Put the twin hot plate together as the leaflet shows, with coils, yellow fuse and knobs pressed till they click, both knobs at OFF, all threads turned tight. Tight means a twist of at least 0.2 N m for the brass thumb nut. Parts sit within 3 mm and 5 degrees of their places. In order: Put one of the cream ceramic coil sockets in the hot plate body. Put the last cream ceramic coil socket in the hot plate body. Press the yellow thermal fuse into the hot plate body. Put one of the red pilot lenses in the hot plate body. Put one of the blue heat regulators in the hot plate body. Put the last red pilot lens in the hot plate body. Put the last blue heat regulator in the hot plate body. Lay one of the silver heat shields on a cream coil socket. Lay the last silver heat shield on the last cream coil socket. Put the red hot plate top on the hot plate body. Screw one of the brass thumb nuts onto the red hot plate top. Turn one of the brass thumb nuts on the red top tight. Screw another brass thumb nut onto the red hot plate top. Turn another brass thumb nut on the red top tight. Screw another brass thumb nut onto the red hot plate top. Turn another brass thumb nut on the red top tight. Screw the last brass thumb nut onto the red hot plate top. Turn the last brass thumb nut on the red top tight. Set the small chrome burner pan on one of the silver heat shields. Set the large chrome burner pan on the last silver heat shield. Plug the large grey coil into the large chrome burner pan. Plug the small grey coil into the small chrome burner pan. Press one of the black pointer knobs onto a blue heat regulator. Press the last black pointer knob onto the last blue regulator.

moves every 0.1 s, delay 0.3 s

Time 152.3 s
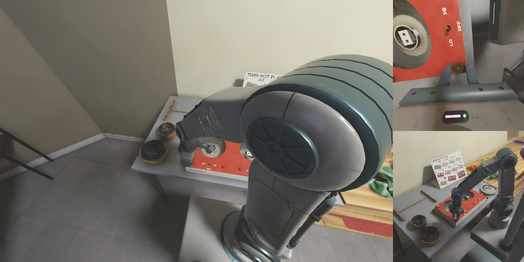C548 R492639327500600501476501403034e525520273

R540489521500482500500
R548496525500479500500
R550498525500479500500
R550501525499479500500
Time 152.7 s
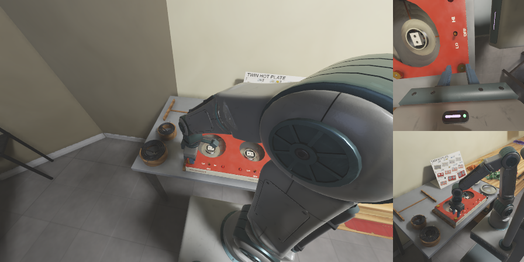C548 R500633331500600501486501401034e531519271

R549503525499479499500
R550504525500478499500
R550504525500478500500
R550504525500478500500
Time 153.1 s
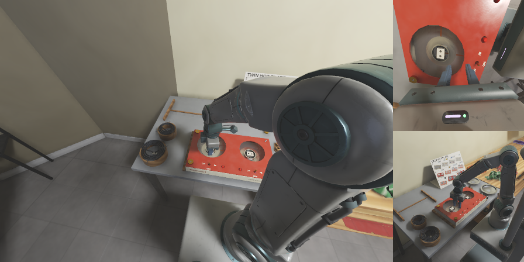C548 R520633341499600500516500401034e533520275

R549505525500479500500
R549505525500479500500e499509529
R549505525500478500500
R549505525500478500500
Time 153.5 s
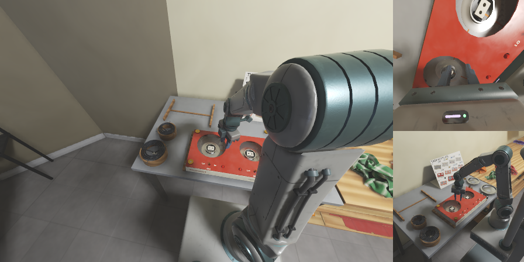C548 R540634351500600500545500411034e533522285

R550506525500478500500
R550506525501479500500
R549507525501479500500
R548506524500479500500
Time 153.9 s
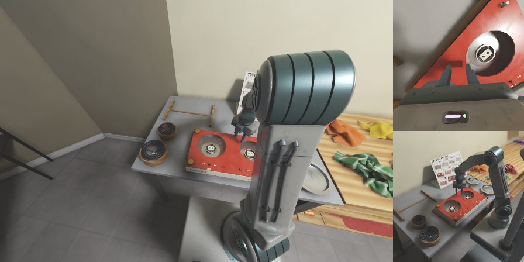C548 R561636361499600500569500428034e535527298

R548507525500478500500
R549508525500478500500
R549509524501479500500
R548511524501479500500
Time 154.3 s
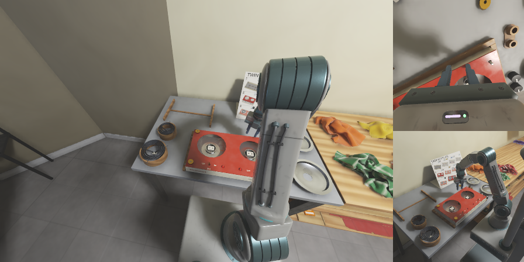C548 R581638371500600500588500452034e544534311

R546513523501480500506
R539516520500484500500
R529517514500488500500
R515512508501493500500
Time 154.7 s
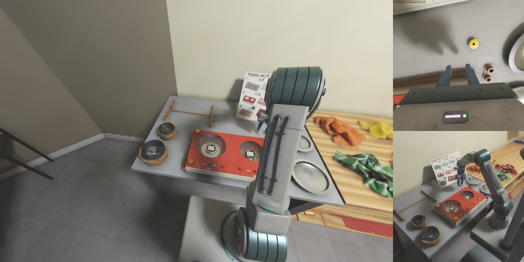C548 R601642381500600500598500480038e557543321

hold
hold
hold
R499505501500497500500
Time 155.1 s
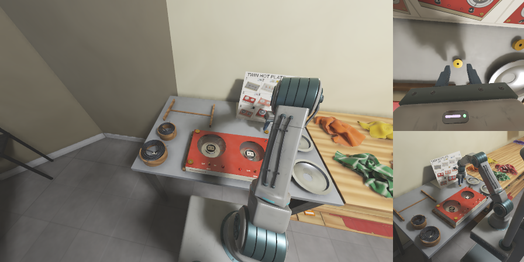C548 R611648386499600500600501495040e563549326

R497509501501495500500e498503504
R498512501501496500500
R499511500
R500509500
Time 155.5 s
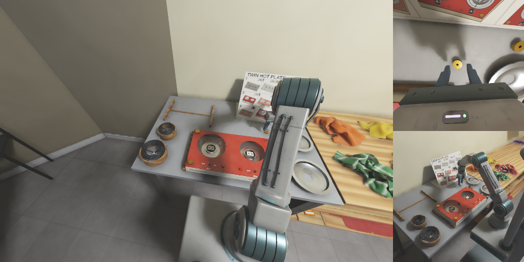C548 R611649387500600500600500498040e563550326

R499505500
hold
R500500500
R500500500500500500460
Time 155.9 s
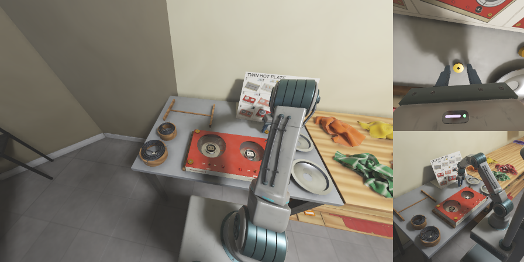C548 R610653387500600501600500500040e563551327

hold
hold
hold
hold
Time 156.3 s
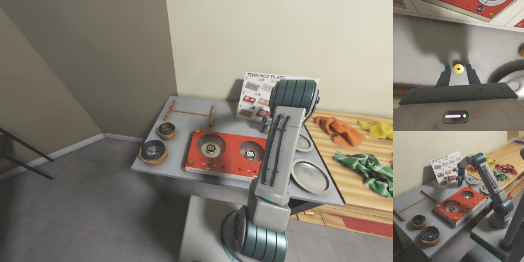C548 R610653387500600501600500500024e563551328

hold
R499483495500496500500
R496467488500491500500
R491459474500481500500
R487465461500472500500
R484472452500466500500
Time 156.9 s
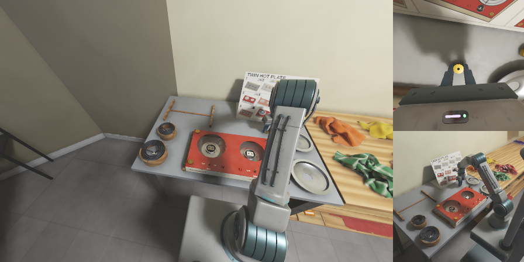C549 R610649385500600501600500504023e562547323

R482479448500463500500
R481486446499461500500
R481491445499461500500
R481493444500460501500
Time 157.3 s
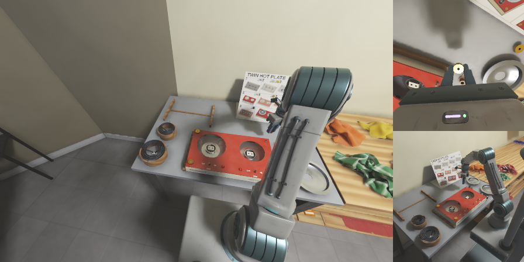C548 R604636369500600501590500543023e559532306

R481494444500460501500
R481494444500460500500
R481494445500460500500
R481495444500460500500
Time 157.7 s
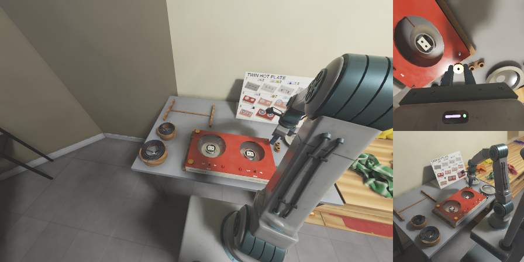C548 R596633347499600501554499584023e555523286

R481496445500461500500
R483499451499465500500
R486501460499471500500
R493504477499482501500
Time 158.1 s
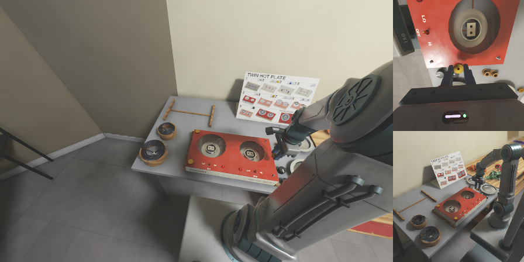C548 R588631324500600501500499600023e546518266

R498504491
R500503500
R500501501
hold
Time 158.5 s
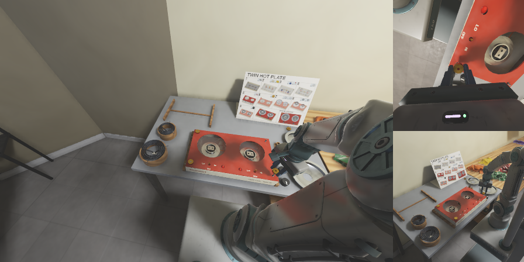C548 R583632310499600501466499594023e542518258

hold
R503504500
R505507500500500499500
R505509500
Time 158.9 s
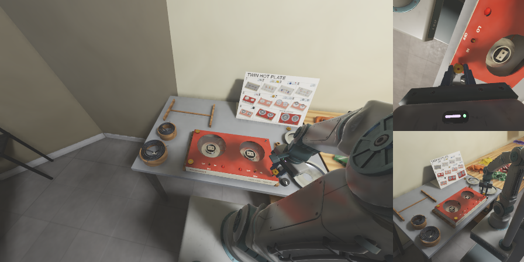C548 R583633310499600500466500594023e543518258

R502507500
R500507500
R500506500
R500504500
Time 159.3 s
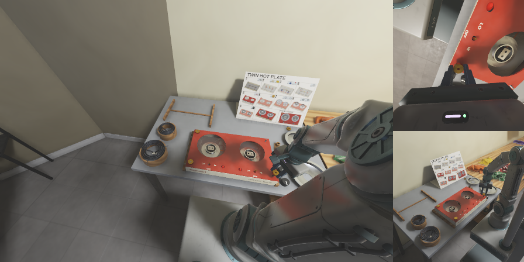C548 R585635310500600500466500594023e544518261

hold
hold
R500504500
R500508500500504500500
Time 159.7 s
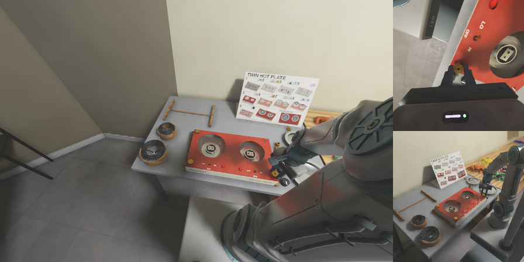C548 R585637310500600500466500594023e545518262

R500507500500524500500
R500502500500546500500
R500502501500558500500
R500502501499561500500
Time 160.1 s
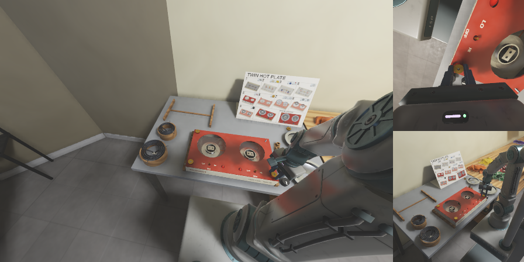C548 R585639310500600500478500597023e546518264

R500502501499561499500
R500502501499561499500
R500502501500561499500
R500502501500561500500
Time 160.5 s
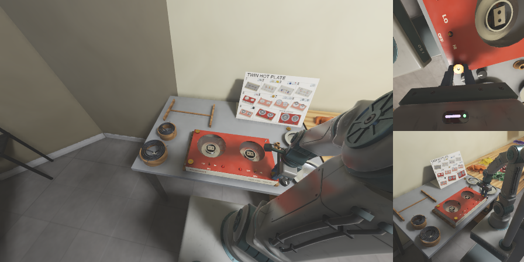C548 R585639310500600500557500582023e546518264

R501502501500561500500
R501502501500561500500
R501502501500561500500
R501501501499561499500
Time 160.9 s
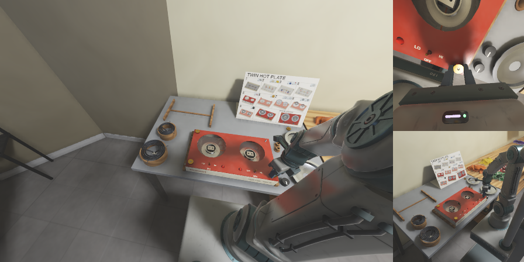C548 R585639310500600500599500511023e546518264

R501501501499562499500
R501501501500562499500
R501501501500561499500
R501501501500561499500
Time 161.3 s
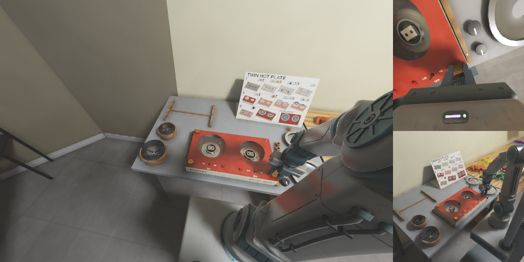C548 R585639310500600500574500432023e546518264

R501501500500561499500
R501501500499561499500
R501501500499561499500
R501501500499562499500
